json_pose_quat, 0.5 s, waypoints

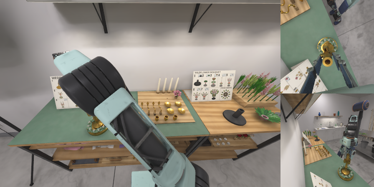R 427 440 245, 0 -1 -100, -98 17 0, 45. Base. Camera 5 131 677, 76 -3 -64, -4 -100 0
{"arm": {"position": [0.427, 0.440, 0.245], "rotation": [0.003, 0.643, -0.766, 0.002], "gripper": 0.045}, "base": [0.000, 0.000, 0.000]}

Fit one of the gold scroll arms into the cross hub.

{"arm": {"position": [0.429, 0.432, 0.283], "rotation": [0.002, 0.660, -0.751, 0.002], "gripper": 0.044}}
